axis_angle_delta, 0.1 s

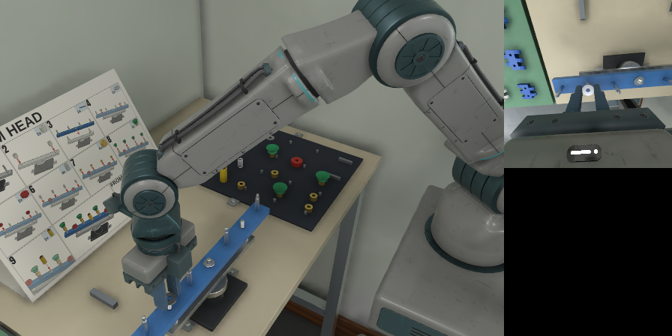R 445 409 124, -1 -1 -100, 0 -100 1, 22. Base. Camera 97 761 738, 40 -69 -60, -86 -51 2

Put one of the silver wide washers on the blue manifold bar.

position: 0.1 0.0 -0.2; rotation: 0.85 0.52 0.00 0.5; gripper: 1.9
base: 0.0 0.0 0.0
